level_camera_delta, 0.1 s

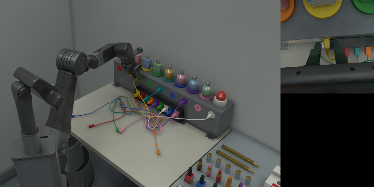R 2 929 1560, 30 90 32, 73 0 -68, 27. Base. Camera 1068, 1 55 83, 100 -2 0

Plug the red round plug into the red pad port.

R483477479499492501500 B500500500
